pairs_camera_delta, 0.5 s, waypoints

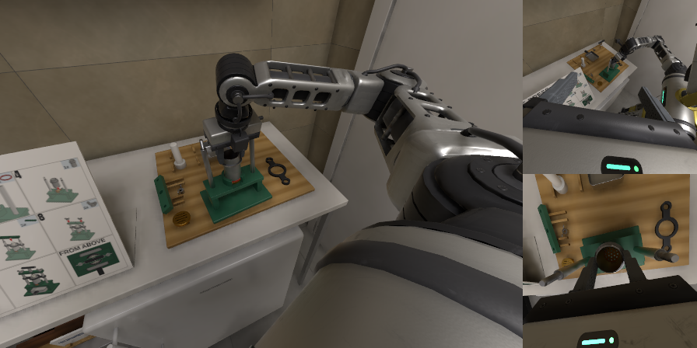R -77 -48 482, -17 48 86, 87 -34 36, 46. L -371 -70 -52, 45 -15 88, 86 35 -38, 110. Base. Head -42 43. Camera 471, 0 -73 -68

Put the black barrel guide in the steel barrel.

R: position x=-1 y=-5 z=-3 rotation rx=-0.1 ry=-0.2 rz=-0.3 grip=+18 | L: position x=+0 y=-1 z=+0 | base forward=+0 left=+0 turn_left=+0.0
